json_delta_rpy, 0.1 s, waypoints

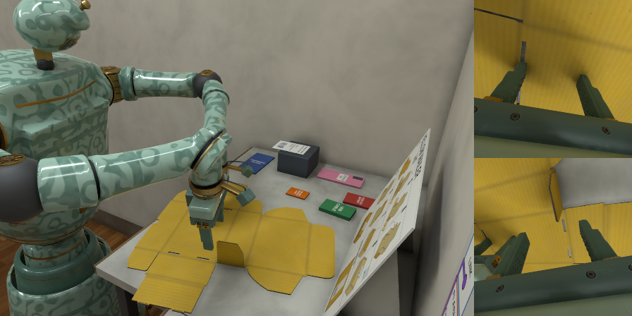R 588 -98 872, 0 21 -98, 6 -98 -21, 70. L 529 68 795, 0 0 -100, 6 -100 0, 70. Base. Camera 814 -658 1335, -27 86 -43, 95 30 1

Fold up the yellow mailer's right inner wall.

{"right": {"position": {"x": -36.3, "y": -84.7, "z": -30.0}, "rotation": {"roll": -3.9, "pitch": 0.6, "yaw": 0.0}}, "left": {"position": {"x": -0.1, "y": 0.0, "z": -11.8}, "rotation": {"roll": -0.7, "pitch": 0.5, "yaw": -0.4}}, "base": {"forward": 0.1, "left": 0.0, "turn_left": 0.0}}
